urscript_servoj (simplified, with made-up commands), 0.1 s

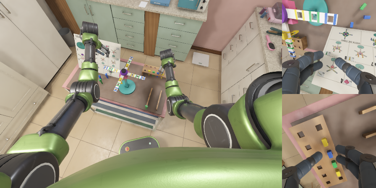R joints 8 23 74 -20 -66 -138, 652 -322 132, 0 10 -99, -71 70 8, 26, tips 0 -22 145, 12 21 147, -12 21 147. L joints -9 47 59 -19 -85 -108, 771 103 296, 8 -35 -93, 50 82 -26, 23, tips 0 21 146, 12 -19 147, -12 -19 147. Torso joints 750. Base. Camera 97 -14 934, 43 -10 -90, -22 -98 0
right: servoj([0.1419, 0.3975, 1.2857, -0.3410, -1.1492, -2.4167])
right: rq_move(203)
right: set_thumb([0.000, -0.022, 0.145])
right: set_index([0.012, 0.021, 0.147])
right: set_middle([-0.012, 0.021, 0.147])
left: servoj([-0.1545, 0.8241, 1.0318, -0.3277, -1.4889, -1.8783])
left: rq_move(209)
left: set_thumb([0.000, 0.021, 0.146])
left: set_index([0.012, -0.019, 0.147])
left: set_middle([-0.012, -0.019, 0.147])
set_torso([0.750])
set_base([0.000, 0.000, 0.0000])

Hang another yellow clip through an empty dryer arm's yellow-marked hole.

right: servoj([0.1374, 0.3624, 1.3092, -0.3129, -1.0576, -2.6123])
right: set_thumb([0.000, -0.022, 0.146])
left: set_middle([-0.012, -0.020, 0.147])
set_base([0.000, 0.000, -0.0002])
